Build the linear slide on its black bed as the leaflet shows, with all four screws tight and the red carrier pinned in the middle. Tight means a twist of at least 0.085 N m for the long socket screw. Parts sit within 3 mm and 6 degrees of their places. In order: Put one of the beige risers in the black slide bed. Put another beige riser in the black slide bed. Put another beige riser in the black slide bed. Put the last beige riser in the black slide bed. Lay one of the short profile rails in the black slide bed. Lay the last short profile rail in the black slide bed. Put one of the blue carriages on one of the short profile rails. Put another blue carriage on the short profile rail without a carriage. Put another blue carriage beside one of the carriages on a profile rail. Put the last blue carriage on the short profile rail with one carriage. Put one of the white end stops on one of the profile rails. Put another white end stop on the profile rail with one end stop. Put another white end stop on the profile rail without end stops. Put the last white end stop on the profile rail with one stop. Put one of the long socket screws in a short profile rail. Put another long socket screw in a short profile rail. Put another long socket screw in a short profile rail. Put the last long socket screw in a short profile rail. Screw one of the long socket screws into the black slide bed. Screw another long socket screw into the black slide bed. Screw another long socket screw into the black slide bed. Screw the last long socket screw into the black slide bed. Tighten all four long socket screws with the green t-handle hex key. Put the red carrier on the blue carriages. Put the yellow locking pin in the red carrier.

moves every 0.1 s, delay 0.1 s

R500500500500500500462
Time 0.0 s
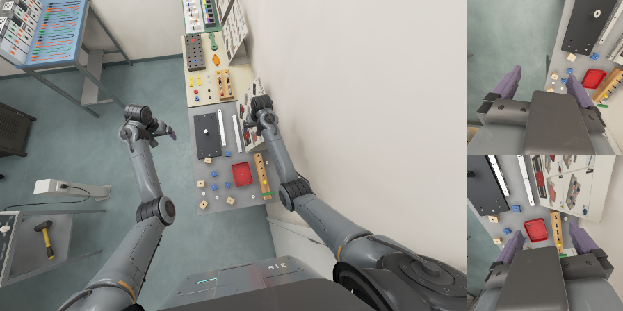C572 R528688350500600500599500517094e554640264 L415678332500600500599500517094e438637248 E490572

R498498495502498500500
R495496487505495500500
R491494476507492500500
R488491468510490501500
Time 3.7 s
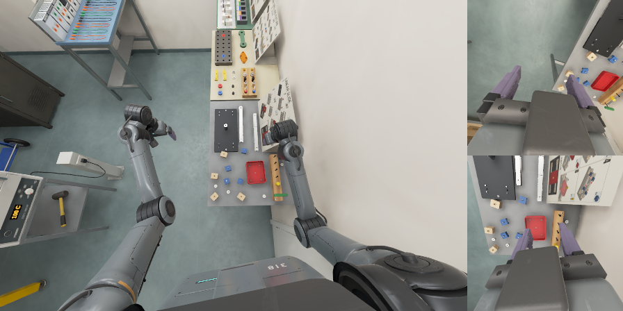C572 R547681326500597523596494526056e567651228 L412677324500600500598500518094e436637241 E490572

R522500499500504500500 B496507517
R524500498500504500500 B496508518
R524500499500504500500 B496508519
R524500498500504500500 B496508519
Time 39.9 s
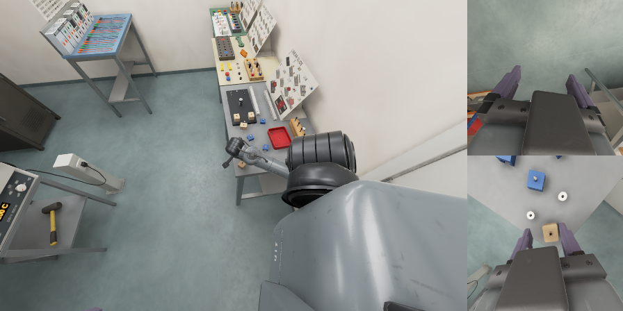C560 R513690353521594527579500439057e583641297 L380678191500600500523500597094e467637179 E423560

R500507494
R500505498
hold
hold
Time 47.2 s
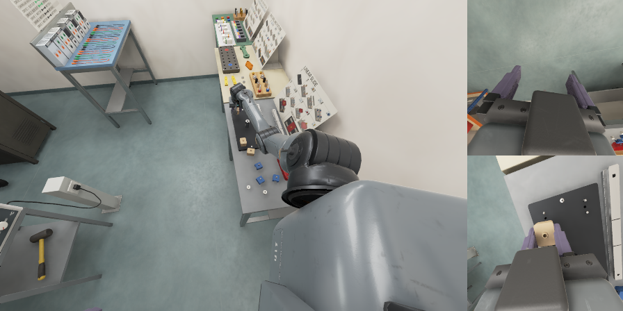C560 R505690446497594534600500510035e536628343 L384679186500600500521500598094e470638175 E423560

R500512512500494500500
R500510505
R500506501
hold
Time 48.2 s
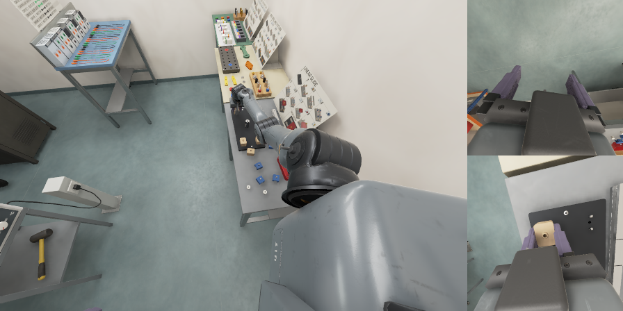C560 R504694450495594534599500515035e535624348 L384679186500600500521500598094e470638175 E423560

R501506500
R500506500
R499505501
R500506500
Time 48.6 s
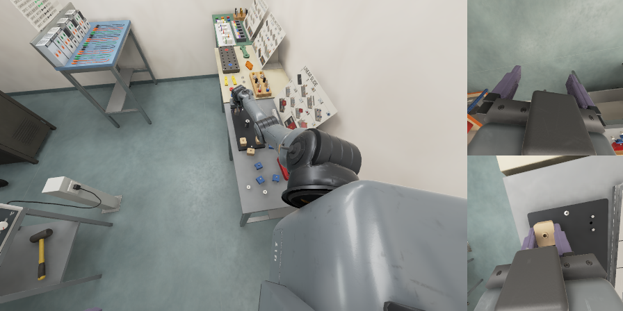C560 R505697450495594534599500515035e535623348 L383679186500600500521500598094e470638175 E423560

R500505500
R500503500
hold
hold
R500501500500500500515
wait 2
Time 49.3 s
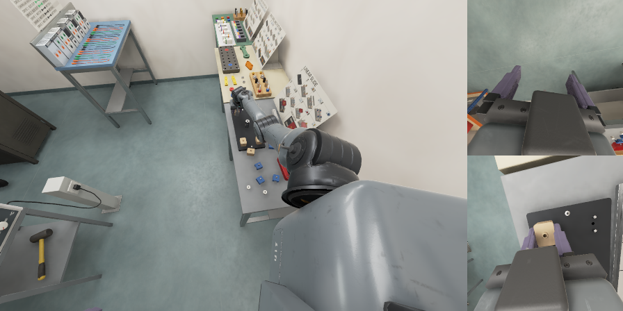C560 R505698450495594534599500515035e534622349 L384679186500600500521500598094e470638175 E423560

hold
hold
hold
hold
hold
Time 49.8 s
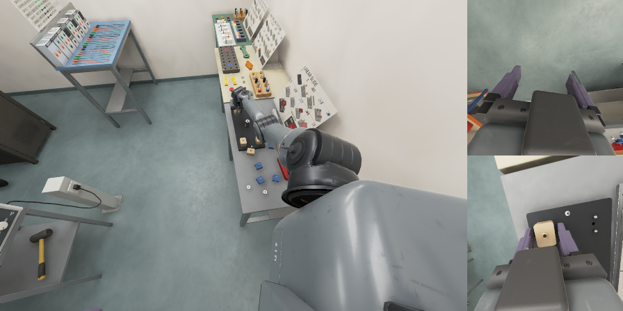C560 R505698450495594534599500515050e534622349 L384679186500600500521500598094e470638175 E423560

R500491500
R500482500
R500475500
R501472499
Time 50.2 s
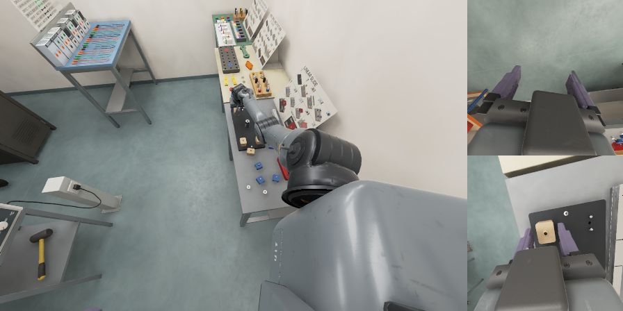C560 R505693450495594534599500515050e535624348 L384679186500600500521500598094e470638175 E423560

R500473500
R500477500
R500482500
R500489500
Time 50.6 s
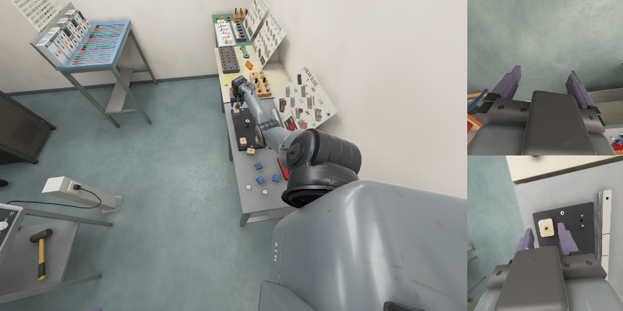C560 R505682450495594534599500515050e536626346 L383679186500600500521500598094e470638175 E423560

R500495500
hold
hold
hold
hold
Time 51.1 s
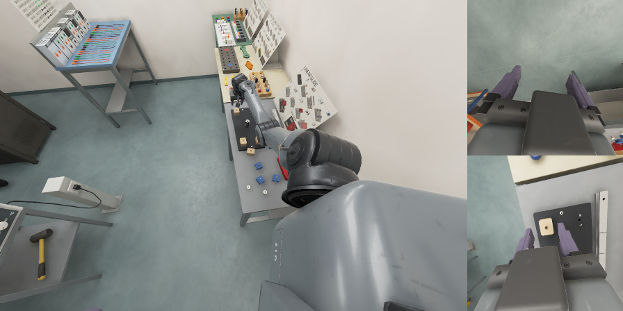C560 R505680450495594534599500515050e536626346 L384679186500600500521500598094e470638175 E423560

R498500499500498500500
R497500496500496500500
R495499493499494500500
R494499489499492500500e494509490
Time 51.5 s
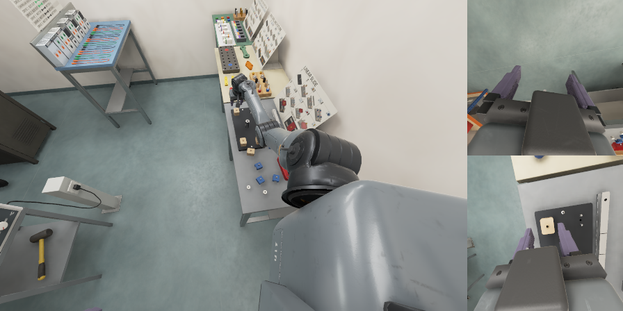C560 R503680448493594533598500521050e536627345 L384679186500600500521500598094e470638175 E423560

R493498487500489500500e491514485
R494500483500487500500e491515483
R496499480499486499500e490515481
R498499477499485499500e489515478
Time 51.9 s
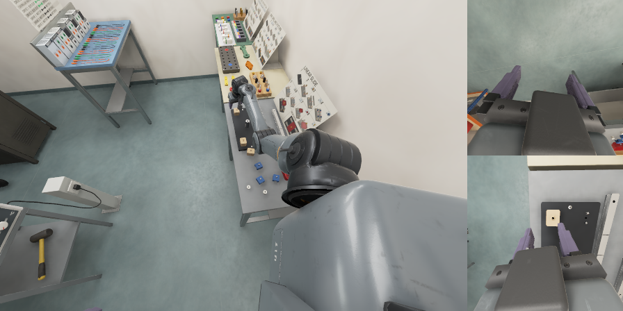C560 R501679441487594530592500539050e532633337 L384679186500600500521500598094e470638175 E423560

R500500474499483500500e488516475
R504501470500482500500e488516473
R508501466500482499500e488516470
R511502463499481499500e487515468
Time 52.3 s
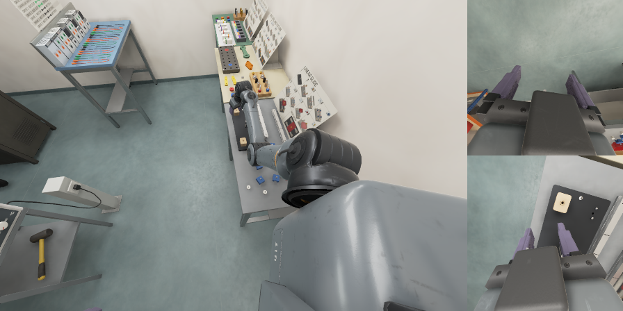C560 R503679427480595526578500562050e526640325 L384679186500600500521500598094e470638175 E423560

R514503460499481500500
R517503457499482500500
R519504454499482500500e489509465
R519504453500482500500e489508465
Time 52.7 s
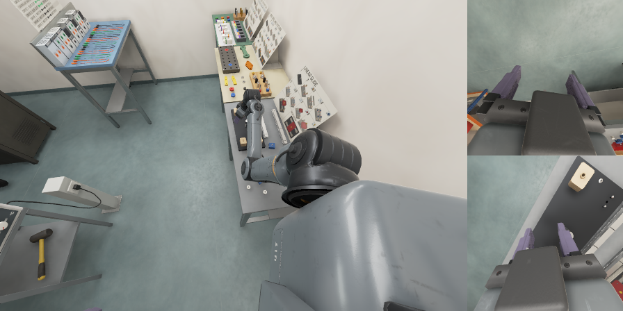C560 R510680408473595518558500582050e520645310 L384678186500600500521500598094e470638175 E423560

R519503452500483500500e490506466
R519502453500484500500e491504469
R518501456500485500500e492503471
R516501459500486500500e494502474
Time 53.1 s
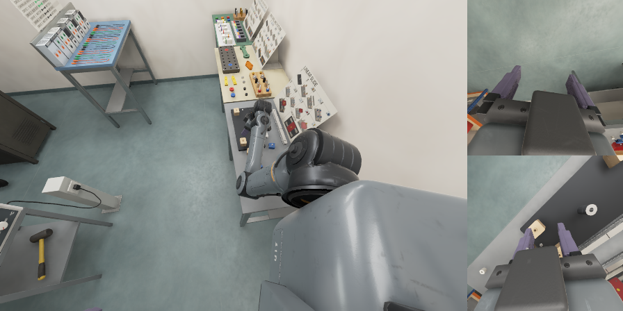C560 R519681388469594512536500593050e515648295 L384679186500600500521500598094e470638175 E423560

R515500462499488501500e495500477
R512499467499490501500e496499480
R509498473500491500500e497500483
R507498480500493500500e498500487
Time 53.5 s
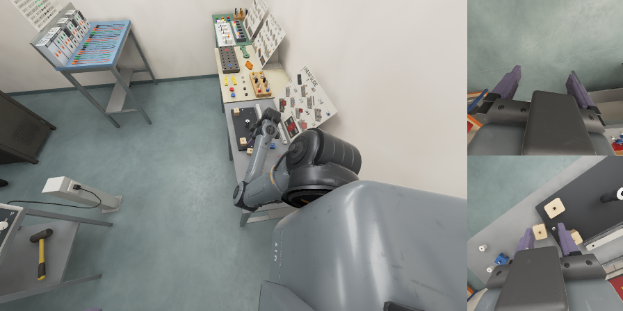C560 R524680373467594507520500598050e513647285 L384679186500600500521500598094e470638175 E423560

R505499487500496500500
R502500494500498500500
hold
R500500500
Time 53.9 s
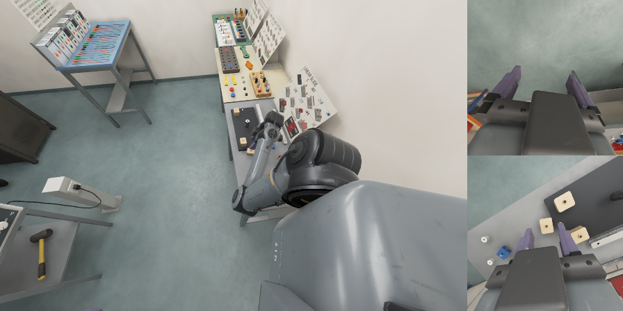C560 R526680369466594506516500599050e513647283 L383679186500600500521500598094e470638175 E423560

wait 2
R500507500500500500494
R500515500
R500518499
R500517499500500500505
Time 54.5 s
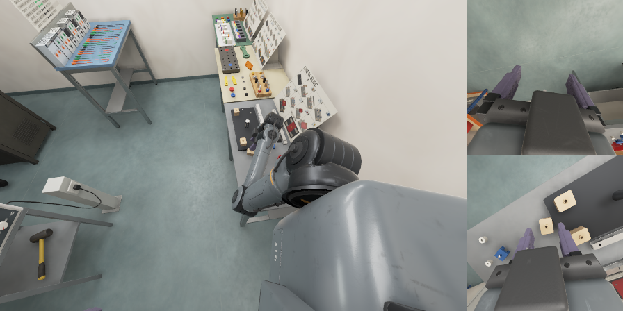C560 R526684369466594506516500599044e512647282 L384679186500600500521500598094e470638175 E423560

R500513500
R500509500
R500504500
hold
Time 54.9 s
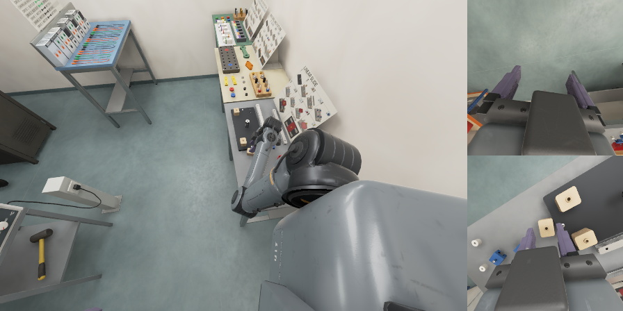C560 R526689369466594505516500599045e512647282 L384679186500600500521500598094e470638175 E423560

hold
hold
hold
R500510501
R500519501
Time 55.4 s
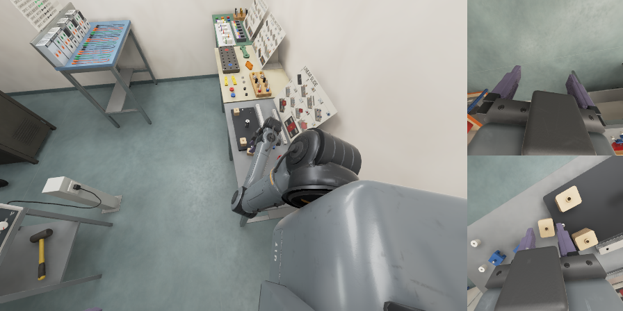C560 R526691369466594506516500599045e512647281 L384679186500600500521500598094e470638175 E423560

R500520501
R500517500
R500512500
R500506500500500500460
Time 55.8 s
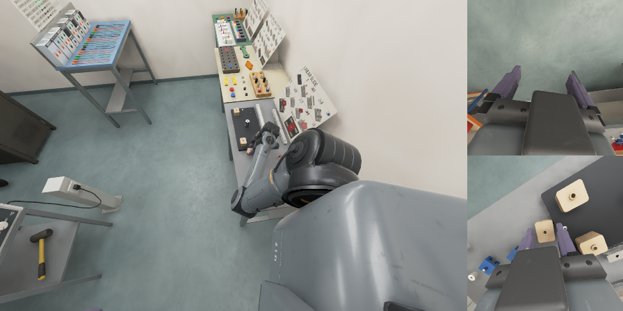C560 R526699369466594506516500599045e512647281 L384679186500600500521500598094e470638175 E423560

R500503500500500500460
R500501500500500500460
hold
R500500500
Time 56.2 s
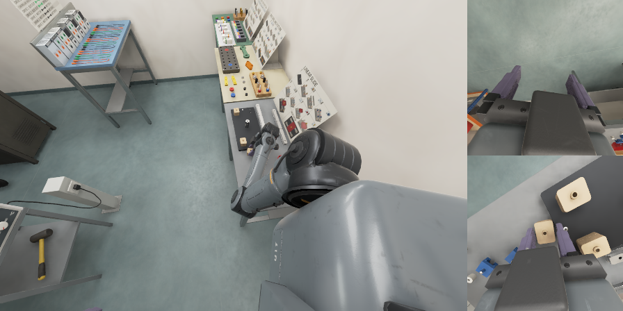C560 R526700369466594505516500599036e512647282 L384679186500600500521500598094e470638175 E423560

R500500500500500500490
R500500500500500500490
R500500500500500500490
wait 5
R500492500
R500483501
